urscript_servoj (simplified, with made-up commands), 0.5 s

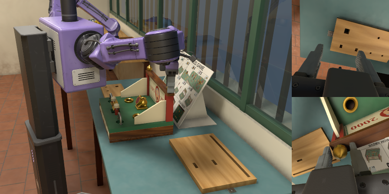R joints 140 73 43 134 -49 -98 -66, 369 -262 217, 0 0 -100, 48 88 0, 38. L joints 165 49 -6 123 -47 -61 31, 401 370 171, 0 0 -100, -20 -98 0, 69. Torso joints 787. Base. Camera -299 -1202 653, 47 80 -38, 86 -50 0
right: servoj([2.4350, 1.2671, 0.7495, 2.3393, -0.8635, -1.7189, -1.1548])
right: rq_move(151)
left: servoj([2.8848, 0.8607, -0.1040, 2.1405, -0.8193, -1.0563, 0.5473])
left: rq_move(68)
set_torso([0.787])
set_base([0.000, 0.000, 0.0000])

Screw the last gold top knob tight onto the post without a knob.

right: servoj([2.3345, 1.2896, 0.8558, 2.3432, -0.8741, -1.7567, -1.7264])
left: servoj([2.8845, 0.8612, -0.1049, 2.1408, -0.8207, -1.0552, 0.5471])
